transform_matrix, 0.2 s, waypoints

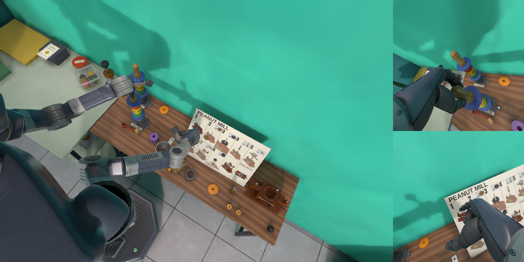R 561 -159 242, 48 60 -65, 78 -63 -1, 62, tips 15 -5 124, 15 99 126, 6 44 74, -10 40 66, -21 39 60. L 548 142 310, 0 0 -100, -73 -68 0, 24, tips 15 -25 124, 24 -63 125, 6 -64 125, -10 -43 56, -22 -42 51. Base. Camera 115 -370 1245, 41 14 -90, 50 -86 9
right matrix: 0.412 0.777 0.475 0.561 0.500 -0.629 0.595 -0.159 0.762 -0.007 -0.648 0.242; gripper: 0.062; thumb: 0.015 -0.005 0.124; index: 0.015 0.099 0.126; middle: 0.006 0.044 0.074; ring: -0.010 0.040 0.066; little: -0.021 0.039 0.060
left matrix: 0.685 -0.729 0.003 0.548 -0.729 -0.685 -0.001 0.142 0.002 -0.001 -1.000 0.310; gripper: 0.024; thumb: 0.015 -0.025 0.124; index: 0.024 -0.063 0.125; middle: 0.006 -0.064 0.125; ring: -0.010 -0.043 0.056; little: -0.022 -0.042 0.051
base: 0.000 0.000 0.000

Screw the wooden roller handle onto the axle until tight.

right matrix: 0.412 0.777 0.475 0.561 0.500 -0.629 0.595 -0.160 0.762 -0.007 -0.648 0.242; thumb: 0.015 -0.006 0.125; middle: 0.006 0.043 0.074; little: -0.021 0.039 0.059
left matrix: 0.370 -0.929 -0.006 0.549 -0.929 -0.370 0.004 0.142 -0.006 0.004 -1.000 0.308; gripper: 0.008; thumb: 0.017 -0.054 0.114; index: 0.022 -0.049 0.120; middle: 0.006 -0.050 0.119; ring: -0.010 -0.043 0.055; little: -0.021 -0.041 0.051
